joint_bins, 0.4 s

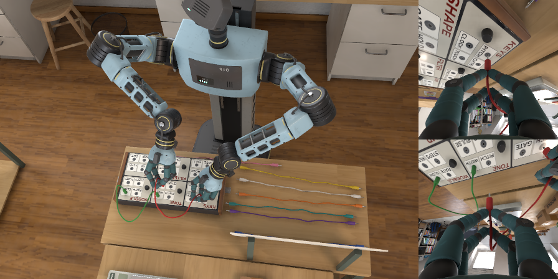R joints 139 21 -127 106 88 -60 0, 557 -83 211, 65 -8 -76, 13 99 1, 2, tips 19 -6 131, 19 12 131, -19 5 131, -19 -6 131. L joints 124 32 -128 107 -80 32 111, 538 41 113, 39 -42 -82, 74 68 0, 0, tips 19 7 131, 19 -9 132, -19 -5 130, -19 6 130. Torso joints 647. Base. Camera 965 296 1383, -45 -19 -87, -26 96 -8

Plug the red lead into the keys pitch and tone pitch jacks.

128 128 128 128 128 128 128 0 128 128 128 128 128 128 128 128 128 128 128 128 126 128 128 127 129 128 127 1 128 128 128 128 128 128 128 128 128 128 128 128 128 128 128 128
